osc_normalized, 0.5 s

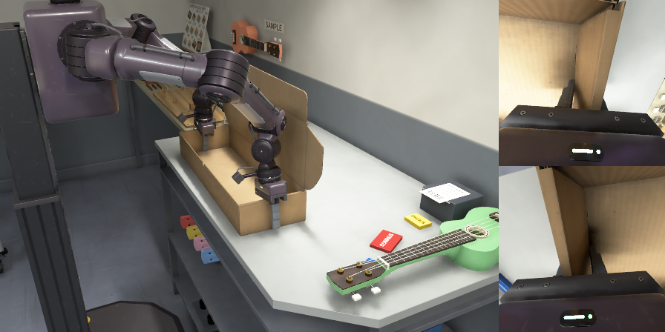R 466 -314 21, -1 -22 -98, 3 98 -22, 26. L 481 317 21, 1 20 -98, 3 98 20, 25. Base. Camera -23 -1274 683, 37 83 -41, 91 -41 -2

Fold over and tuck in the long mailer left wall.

[0.004, 0.007, 0.017, 0.009, 0.002, -0.001, 0.57, 0.001, -0.001, 0.020, -0.008, 0.007, 0.003, 0.56, 0.000, 0.000, 0.000]
